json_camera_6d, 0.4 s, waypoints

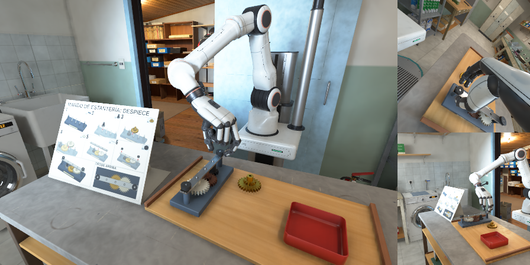R 74 56 735, 2 93 38, 89 16 -43, 41, tips 22 35 176, 34 98 178, 9 98 178, -14 57 94, -31 55 84. Base. Camera 1306, -2 -92 -38
{"arm": {"position": [0.074, 0.056, 0.735], "rotation": [0.457, -0.344, 0.820, 0.889, 0.159, -0.429], "gripper": 0.041, "thumb": [0.022, 0.035, 0.176], "index": [0.034, 0.098, 0.178], "middle": [0.009, 0.098, 0.178], "ring": [-0.014, 0.057, 0.094], "little": [-0.031, 0.055, 0.084]}, "base": [0.000, 0.000, 0.000]}

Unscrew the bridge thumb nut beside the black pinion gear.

{"arm": {"position": [0.083, 0.056, 0.733], "rotation": [0.457, -0.344, 0.820, 0.889, 0.159, -0.429], "gripper": 0.042, "thumb": [0.022, 0.035, 0.176], "index": [0.034, 0.098, 0.178], "middle": [0.009, 0.098, 0.178], "ring": [-0.014, 0.057, 0.094], "little": [-0.030, 0.056, 0.084]}, "base": [0.000, 0.000, 0.000]}
